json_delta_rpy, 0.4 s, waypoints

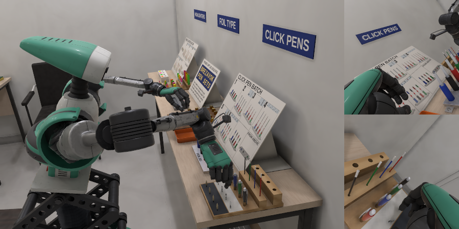R 537 -278 858, 0 0 -100, 32 -95 0, 19, tips 15 23 124, 15 71 125, 6 43 74, -10 40 66, -22 39 60. L 503 195 939, 44 -52 -74, -56 48 -67, 8, tips 15 -35 125, 21 -58 125, 4 -59 126, -12 -59 122, -28 -61 110. Base. Camera 301 -1034 1446, 11 91 -40, 98 -16 -8

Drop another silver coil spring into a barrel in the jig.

{"right": {"position": {"x": -0.6, "y": 0.2, "z": -17.9}, "grip": 0.09, "thumb": {"thumb_x": 0.0, "thumb_y": 6.7, "thumb_z": 0.0}, "index": {"index_x": 0.1, "index_y": -7.9, "index_z": 0.1}, "middle": {"middle_x": -0.1, "middle_y": 0.1, "middle_z": 0.2}, "ring": {"ring_x": 0.0, "ring_y": 0.0, "ring_z": 0.1}, "little": {"little_x": 0.2, "little_y": 0.0, "little_z": 0.1}}, "left": {"position": {"x": 0.1, "y": 0.0, "z": 0.0}, "thumb": {"thumb_x": -0.1, "thumb_y": 0.4, "thumb_z": 0.0}, "index": {"index_x": 0.0, "index_y": 0.5, "index_z": 0.6}, "middle": {"middle_x": 0.0, "middle_y": -0.3, "middle_z": 0.0}, "ring": {"ring_x": 0.0, "ring_y": 0.1, "ring_z": 0.0}, "little": {"little_x": 0.1, "little_y": 0.0, "little_z": 0.0}}}
